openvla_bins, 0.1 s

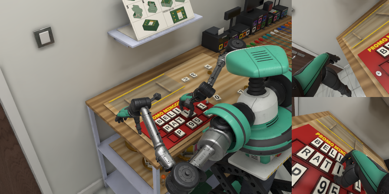R 207 79 1503, 4 78 62, -63 -46 63, 25, tips 15 18 124, 15 72 125, 6 45 63, -10 43 56, -22 42 51. L -65 129 1327, 5 79 61, 64 45 -63, 96, tips 15 12 123, 21 -106 124, 4 -106 125, -13 -107 122, -28 -104 102. Base. Camera 1898, -5 -79 -62

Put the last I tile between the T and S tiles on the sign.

128 128 129 128 128 128 26 128 128 128 128 128 128 128 128 128 128 128 128 128 128 128 128 128 128 128 128 128 255 128 128 128 128 128 128 128 128 128 128 128 128 128 128 128 128 128 128
